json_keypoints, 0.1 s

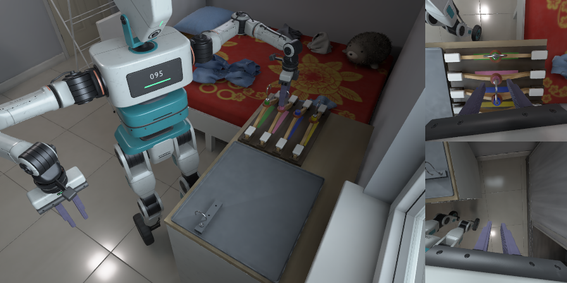R 398 -404 1029, 0 0 -100, 17 -99 0, 26. L 225 580 937, 1 0 -100, -51 86 0, 62. Base. Camera 988 -308 1772, -60 38 -70, 55 84 -2
{"right": {"points": [398.1, -404.0, 1148.8, 393.9, -381.0, 1028.9, 401.8, -426.4, 1028.8]}, "left": {"points": [223.9, 579.5, 1056.9, 203.6, 614.5, 936.8, 245.5, 544.5, 937.0]}, "base": [0.0, 0.0, 0.000]}

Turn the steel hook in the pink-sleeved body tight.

{"right": {"points": [397.9, -403.9, 1148.3, 393.7, -380.9, 1028.4, 401.6, -426.4, 1028.3]}, "left": {"points": [223.9, 579.5, 1056.2, 190.3, 602.0, 936.1, 258.5, 557.5, 936.3]}, "base": [0.0, 0.1, 0.000]}
